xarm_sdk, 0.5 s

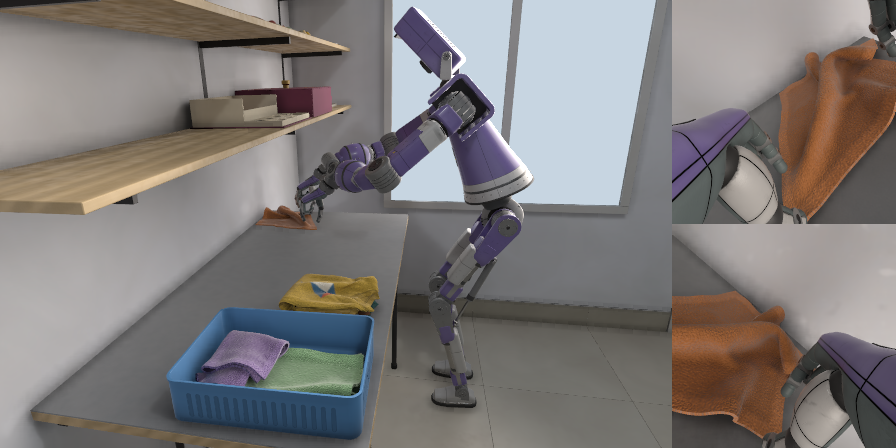R 673 -101 39, 7 1 -100, 98 18 7, 26, tips 15 18 124, 15 75 125, 6 44 74, -10 40 66. L 593 93 40, 7 1 -100, -99 -10 -7, 26, tips 15 -18 125, 15 -75 125, 6 -44 75, -10 -40 66. Base. Camera 125 1682 569, 21 -92 -32, -98 -21 -3
right.set_servo_cartesian([672.5, -100.7, 39.2, 176.1, -0.1, 100.4])
right.set_gripper_position(228)
right.move_thumb(14.9, 18.5, 124.3)
right.move_index(15.4, 74.9, 125.1)
right.move_middle(6.2, 43.6, 73.8)
right.move_ring(-10.0, 40.2, 66.5)
left.set_servo_cartesian([593.4, 92.7, 40.4, -175.9, 0.0, -84.1])
left.set_gripper_position(232)
left.move_thumb(14.9, -18.3, 124.9)
left.move_index(15.3, -75.0, 125.4)
left.move_middle(6.4, -44.0, 74.6)
left.move_ring(-9.9, -40.0, 66.1)
base.move(0.0, 0.0, 0.0)

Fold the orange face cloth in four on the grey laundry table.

right.set_servo_cartesian([672.6, -100.8, 28.1, 176.1, -0.1, 100.4])
right.set_gripper_position(234)
right.move_thumb(15.0, 18.2, 124.3)
right.move_index(14.3, 74.9, 125.1)
right.move_middle(6.2, 43.7, 73.8)
right.move_ring(-9.5, 40.2, 66.3)
left.set_servo_cartesian([588.8, 92.8, 27.9, -176.3, -0.2, -84.7])
left.set_gripper_position(233)
left.move_thumb(14.9, -18.2, 124.9)
left.move_index(15.3, -74.3, 125.5)
left.move_middle(6.3, -44.0, 74.6)
left.move_ring(-9.9, -40.3, 66.5)
base.move(0.1, 0.0, 0.0)
